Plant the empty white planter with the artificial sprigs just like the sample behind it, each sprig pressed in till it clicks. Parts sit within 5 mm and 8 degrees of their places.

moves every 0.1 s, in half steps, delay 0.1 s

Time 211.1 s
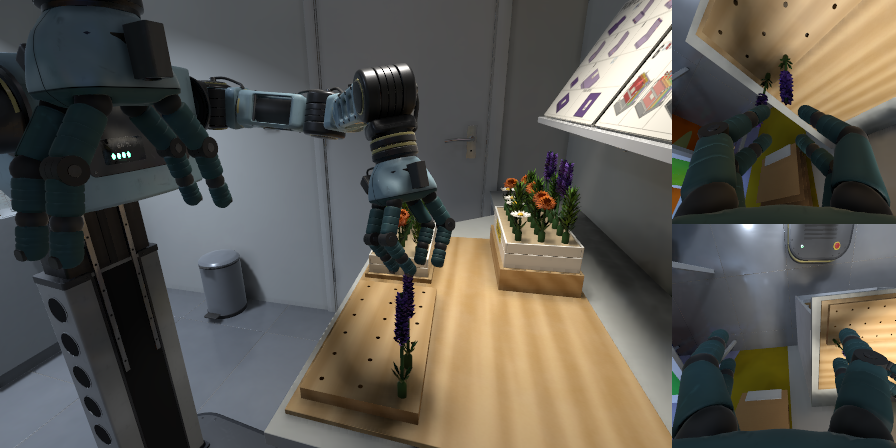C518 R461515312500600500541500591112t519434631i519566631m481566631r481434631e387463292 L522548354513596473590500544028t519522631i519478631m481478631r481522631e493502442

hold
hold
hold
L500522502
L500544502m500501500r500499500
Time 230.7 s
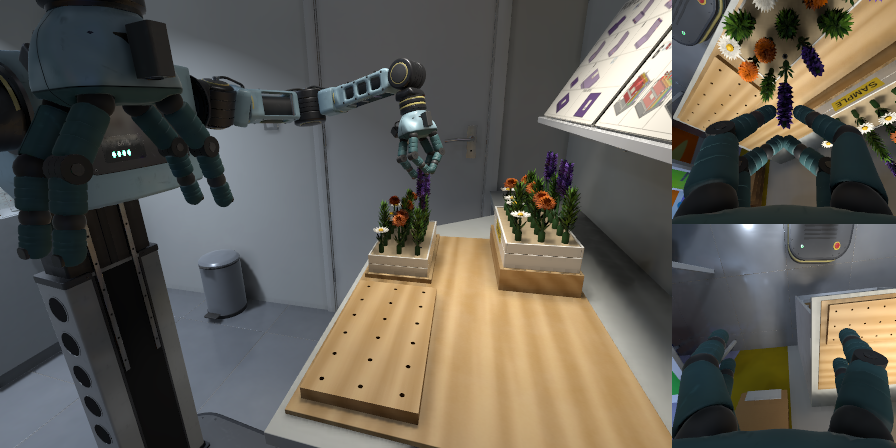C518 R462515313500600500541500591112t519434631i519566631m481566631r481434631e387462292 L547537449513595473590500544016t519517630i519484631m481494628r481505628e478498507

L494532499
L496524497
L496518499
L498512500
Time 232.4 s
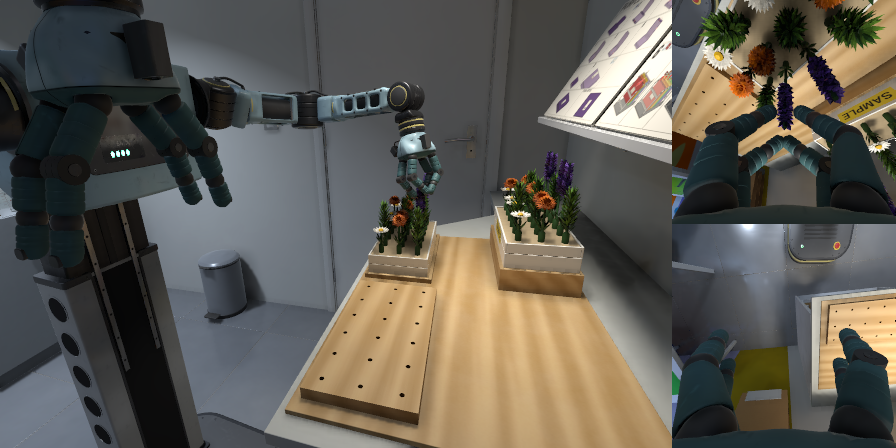C518 R461515312500600500541500591112t519434631i519566631m481566631r481434631e388462292 L547549449514595474590499544016t519517630i519485630m481494628r481505628e477500508

L498492502
hold
L496492499
hold
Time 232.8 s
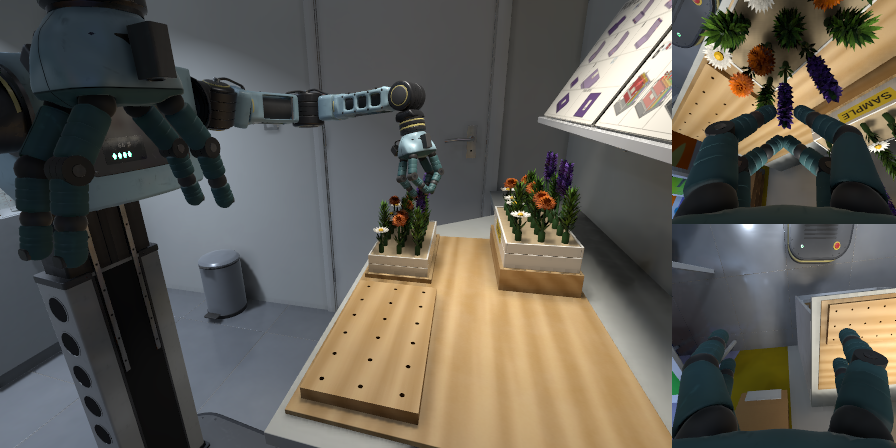C518 R462516313500600500541500591112t519434631i519566631m481566631r481434631e388463292 L547548449513596474590500544016t519517631i519485630m481494628r481505628e477499508

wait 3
L496496499t500493498i500510496m500506497r500494497
L496498499t499500500i500501500m500499500r500499500
L496500499t500502500i500498500m500498500r500502500
L496498499t500504500i500496500m500496500r500504500
L496486499i500496500m500497500r500504500
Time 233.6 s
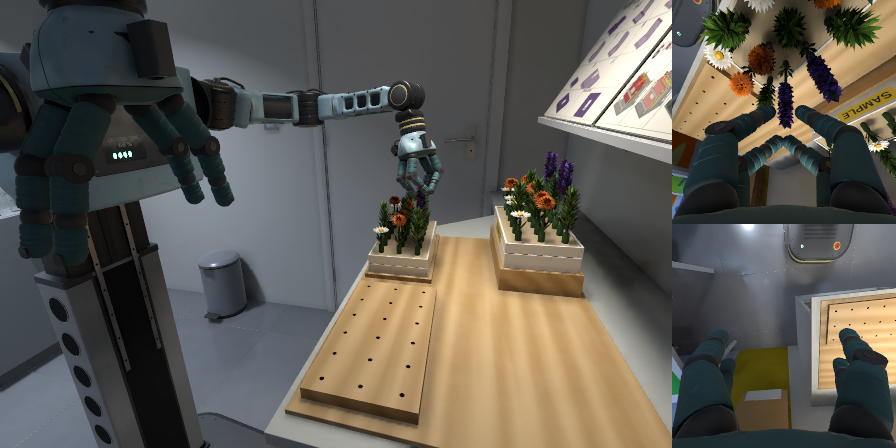C518 R462515313500600500541500591112t519434631i519566631m481566631r481434631e387463292 L547548449513595473590500544020t518520631i519483631m481492628r481506629e477499509

L496468499t500502500i500498500
L498444500
L497426508t500505500i500495500m500490501r500510501
L490416537t500517500i500483500m500476502r500525502
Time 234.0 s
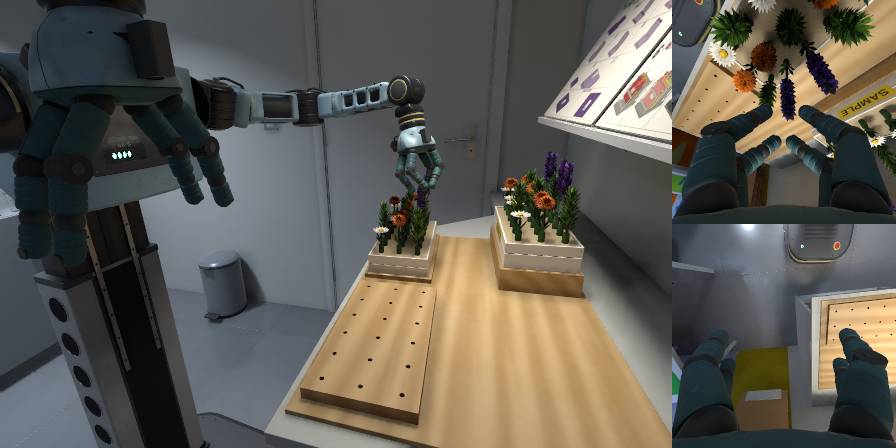C518 R462515313500600500541500591112t519434631i519566631m481566631r481434631e387463292 L547544449513595473590500544026t519523631i519480631m481489628r481510629e477498508

L485418573t500514500i500483500m500476502r500525502
L479434600t500510500i500486500m500481502r500519501
L477452612r500510500
L476466616r500505500
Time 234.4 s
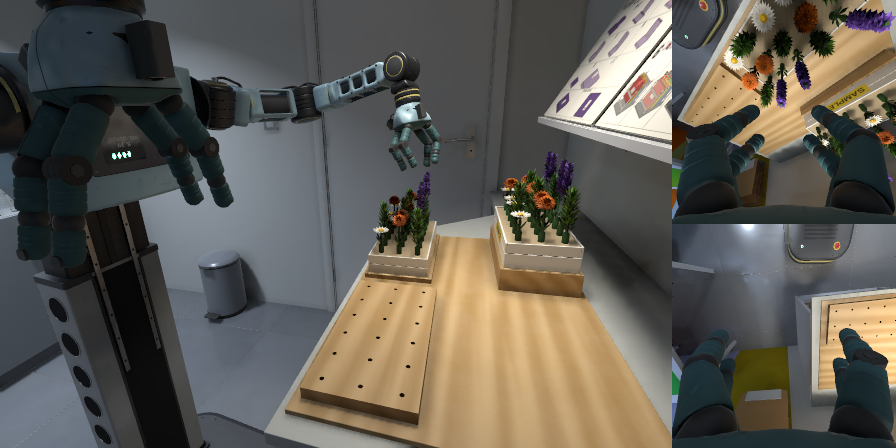C518 R462515312500600500541500591112t519434631i519566631m481566631r481434631e387463292 L545531458514595473590500544055t519537631i519465631m481467631r481533631e474495512

L479472614
L479474614
L479474614m500499500
L477474614
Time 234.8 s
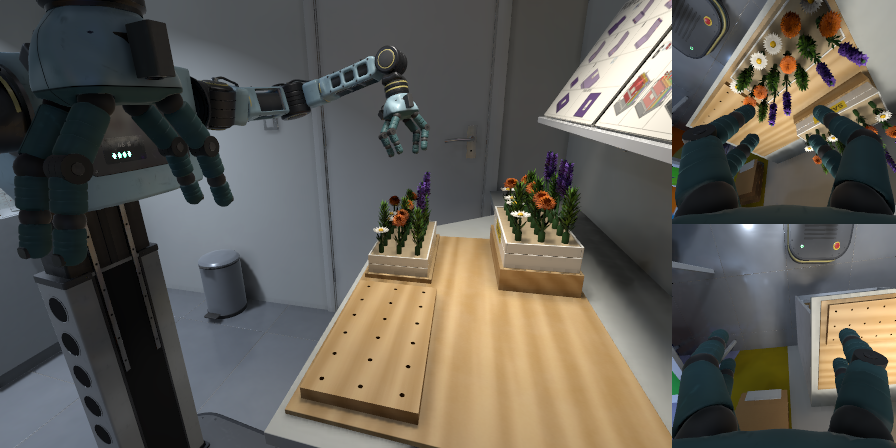C518 R462515313500600500541500591112t519434631i519566631m481566631r481434631e387463292 L542526477513595473590500544059t519538631i519462631m481463631r481537631e465492519

L476474616
L477474614
L478474608
L482480576
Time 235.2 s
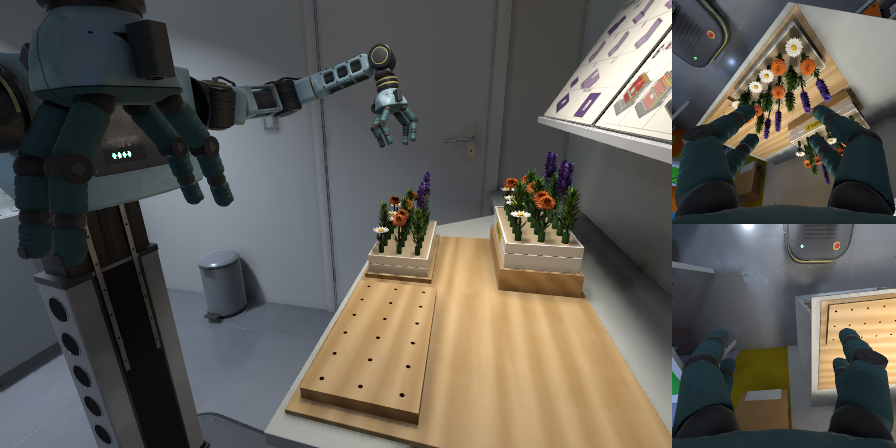C518 R462515313500600500541500591112t519434631i519566631m481566631r481434631e387463292 L539522497513595473590500544059t519538631i519462631m481463631r481537631e458490523

L490488541
hold
hold
hold
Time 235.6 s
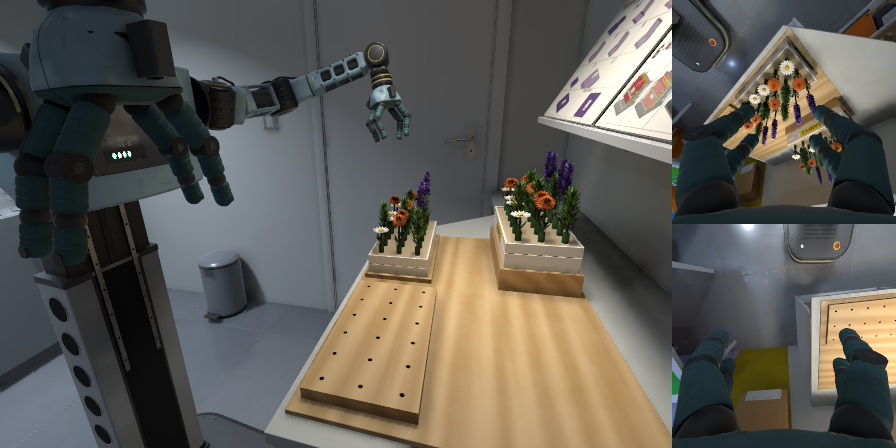C518 R462515313500600500541500591112t519434631i519566631m481566631r481434631e388463292 L537520507513595473590500544059t519538631i519462631m481463631r481537631e456489524

hold
hold
hold
hold
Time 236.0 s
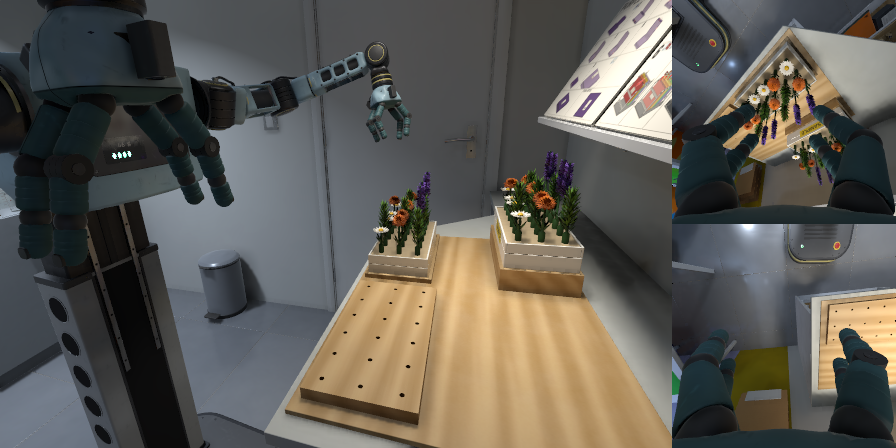C518 R462515313500600500541500591112t519434631i519566631m481566631r481434631e388463292 L537520507513595473590500544059t519538631i519462631m481463631r481537631e456489524

hold
hold
hold
hold
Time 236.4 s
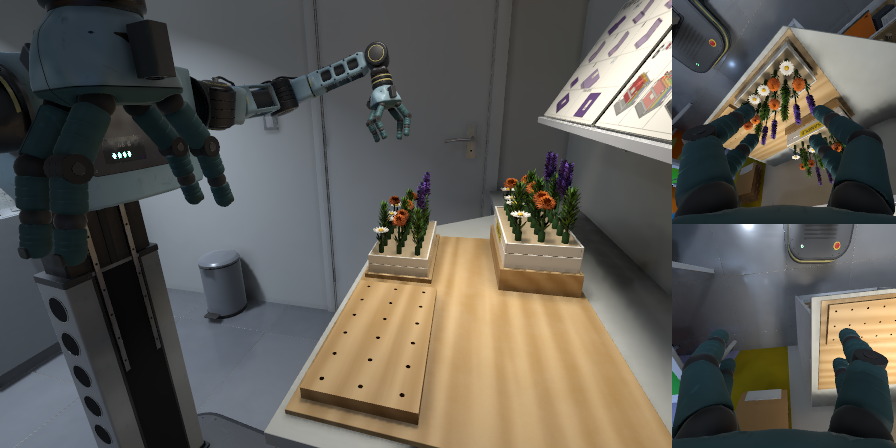C518 R462515313500600500541500591112t519434631i519566631m481566631r481434631e388463292 L537520507513596473590500544059t519538631i519462631m481463631r481537631e456489524

done
